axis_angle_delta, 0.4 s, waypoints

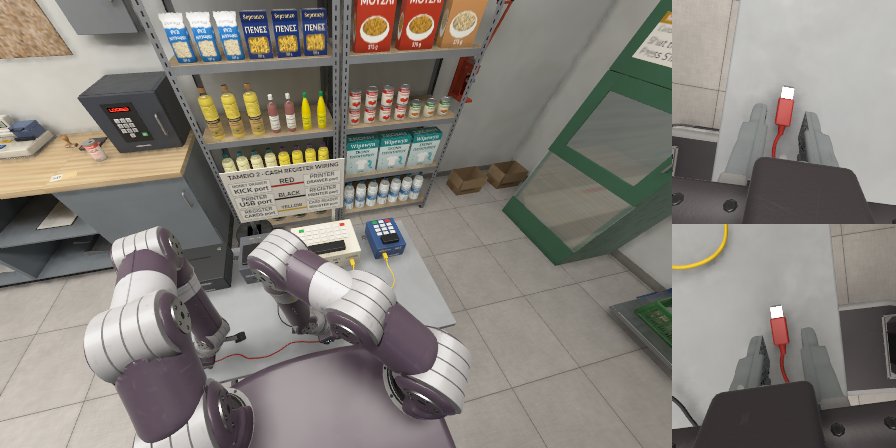R 266 -86 52, 4 -49 -87, -100 -6 -1, 30. L 270 355 52, 1 47 -88, 100 0 1, 30. Base. Camera 19 -14 880, 64 -14 -75, -22 -98 0

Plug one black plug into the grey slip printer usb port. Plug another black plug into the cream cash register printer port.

right position: -0.1 0.0 -0.5; rotation: 0.49 0.24 -0.84 0.6
left position: -0.1 0.1 -0.5; rotation: 0.35 0.05 0.93 0.7
base: 0.0 0.0 0.0
